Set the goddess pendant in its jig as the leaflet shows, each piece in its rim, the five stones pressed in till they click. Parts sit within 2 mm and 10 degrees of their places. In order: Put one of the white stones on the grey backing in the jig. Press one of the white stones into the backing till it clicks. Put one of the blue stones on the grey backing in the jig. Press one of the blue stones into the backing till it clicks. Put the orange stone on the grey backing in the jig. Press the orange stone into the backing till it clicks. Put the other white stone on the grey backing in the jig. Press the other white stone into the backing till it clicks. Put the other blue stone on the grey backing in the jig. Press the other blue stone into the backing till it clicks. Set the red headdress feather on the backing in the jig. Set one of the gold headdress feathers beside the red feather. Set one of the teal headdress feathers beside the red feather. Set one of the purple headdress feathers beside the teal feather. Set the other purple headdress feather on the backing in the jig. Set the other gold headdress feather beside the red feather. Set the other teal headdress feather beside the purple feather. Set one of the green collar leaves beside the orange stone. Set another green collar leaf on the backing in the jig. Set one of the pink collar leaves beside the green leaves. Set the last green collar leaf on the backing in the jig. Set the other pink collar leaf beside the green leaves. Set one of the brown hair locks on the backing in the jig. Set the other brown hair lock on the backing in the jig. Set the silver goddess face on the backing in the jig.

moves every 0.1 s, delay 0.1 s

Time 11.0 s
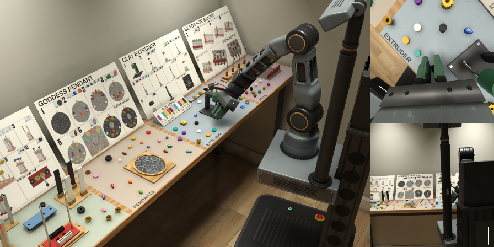C534 R530765653446582481467500594012e602662629

R498509498
R499505500
hold
hold
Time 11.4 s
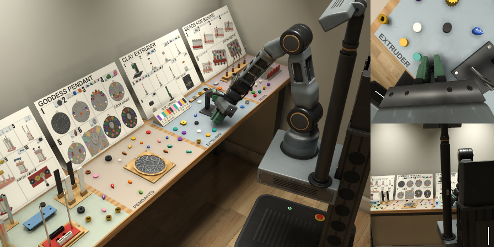C534 R529769652446582481467500594012e600662630

hold
R500501501499499500500
R501503501
R501503500
R500502499500500500509
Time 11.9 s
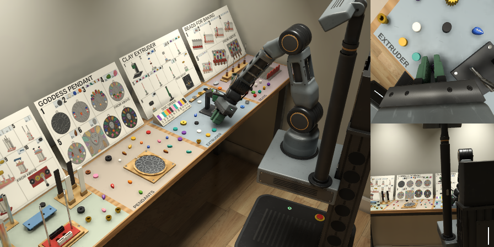C534 R529769652446582480466500594012e599663631

hold
hold
hold
hold
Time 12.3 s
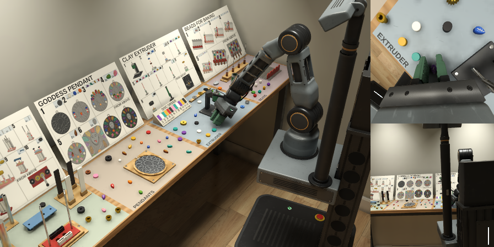C534 R529770652446582480466500594021e599663631

hold
R501495500
R501489500
R502482501
R505478502501500500509
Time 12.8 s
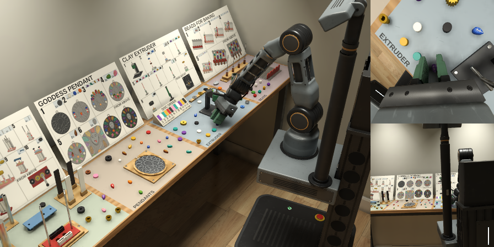C534 R529767652446582480466500594021e602662629

R516481505
R528488509
R540494516
R547499522499500501500
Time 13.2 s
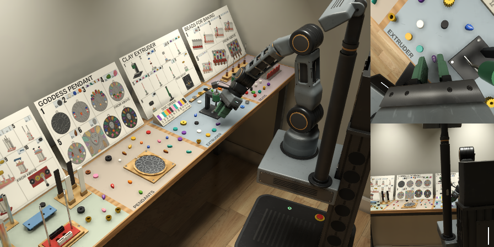C534 R538759655446582481466500594030e612660624

R547501530499503502500
R541500537498506504500
R535500544498510507500
R528500550498514510500
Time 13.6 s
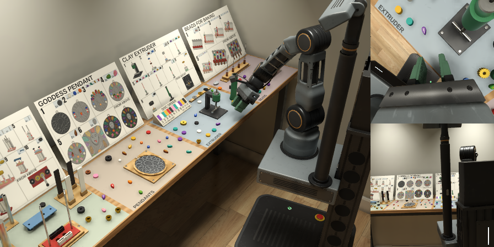C534 R557759669441579482472500596030e614660626

R521500556498517513500
R514499561499519514500
R507501560500518513500
R502504555500515511500
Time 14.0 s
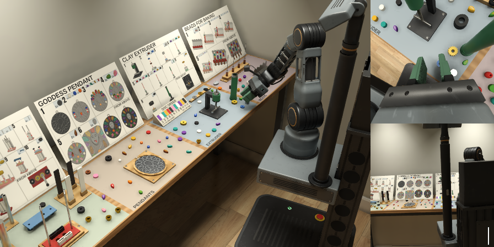C534 R564759693424565497496500600030e613663642

R500509541501511508500
R499513526501507505500
R499512513
R499509505
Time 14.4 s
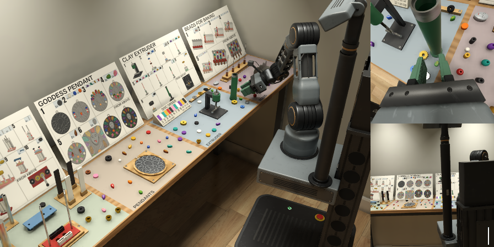C534 R564763708418557508510500600030e612668653

R500505501
R500504500
R500503500
hold
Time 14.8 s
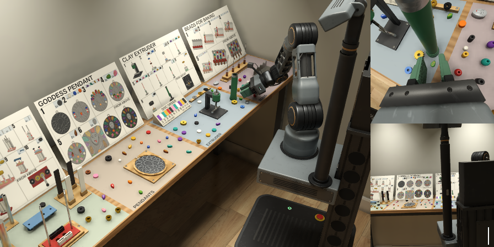C534 R564765709418557508510500599030e612669655

hold
hold
R498501500500504501491
R497502500500507501500
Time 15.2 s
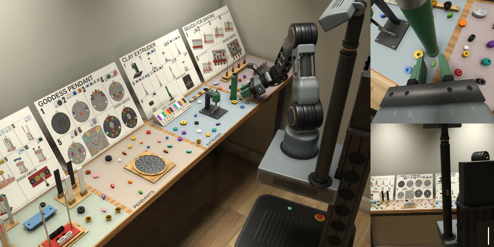C534 R564765709418557510512500599030e612669654

R496504500500506501500
R496505500500505501500
R497506499
R497506499501501500500
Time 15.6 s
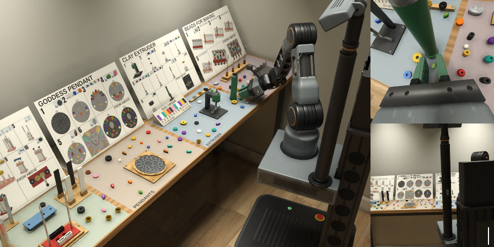C534 R562767709419556516519500598021e611669655

R498505500
R499503500
hold
R500501500
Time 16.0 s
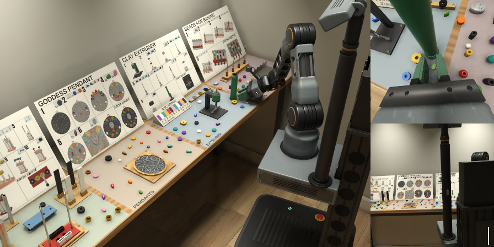C534 R562769708419556516520500598021e611669656

R500500500500500500489
R500500500
hold
hold
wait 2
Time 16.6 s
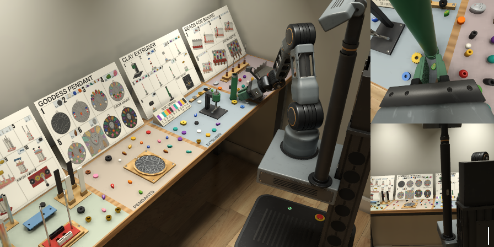C534 R562769708419556516520500598012e611669656

hold
hold
R502497500
R504493499499500500500
R507487497499499500500
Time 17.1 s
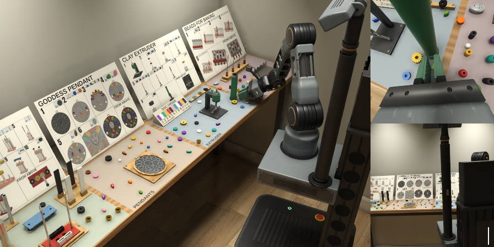C534 R563767708419556516520500598012e611669655

R509483493500495499500
R509482484500486498500
R506483475500478498500
R498489466500471498500
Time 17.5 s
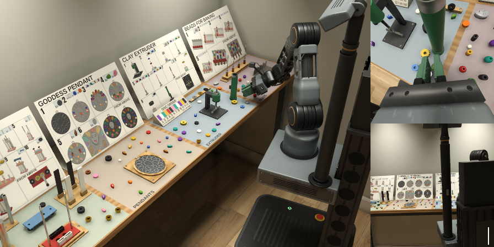C534 R566760702418558501501500600012e614666648

R489496461499467498500
R482500460499465499500
R480502461499465501500
R479503463499468502500
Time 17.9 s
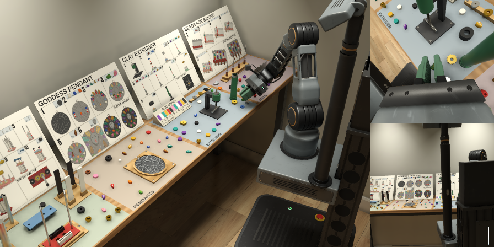C534 R560759685428559463454500589012e610667650

R478504464499471502500
R477506466499477502500
R478508470498483502500
R483511477498489501500
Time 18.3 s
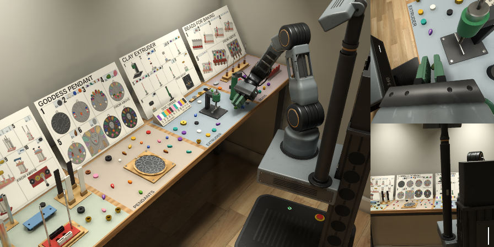C534 R551762671444556439426500568012e602669652

R488513484499493501500
R493512490500496501500
R497508495500498500500
R499504498
